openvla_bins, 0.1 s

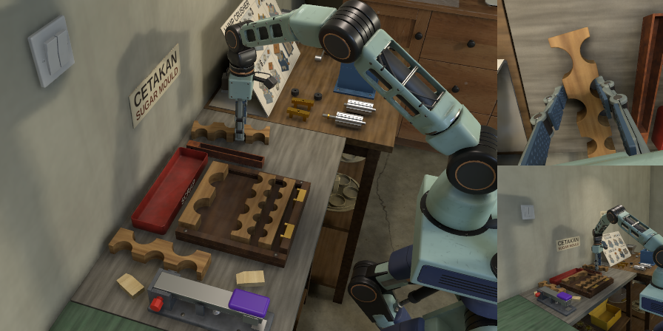R -22 -108 1425, -2 76 65, -9 65 -76, 50. Base. Camera 881, 3 -76 -65

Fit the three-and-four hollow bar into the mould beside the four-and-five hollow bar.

128 128 128 128 128 128 55 128 128 128
